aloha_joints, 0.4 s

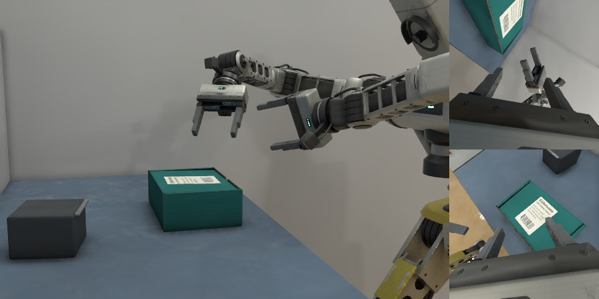R joints 104 71 -91 107 -70 58 -18, 493 -231 179, 44 55 -71, 78 -62 0, 80. L joints 110 28 -109 124 5 -30 28, 414 -111 197, 46 -86 -22, 34 -6 94, 80. Torso joints 287. Base. Camera 945 898 329, -38 -91 -16, -92 39 0
[1.911, 0.483, -1.899, 2.169, 0.087, -0.521, 0.491, 0.73, 1.819, 1.239, -1.581, 1.862, -1.214, 1.007, -0.305, 0.73, 0.287, 0.000, 0.000, 0.000]

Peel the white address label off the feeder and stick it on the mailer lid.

done
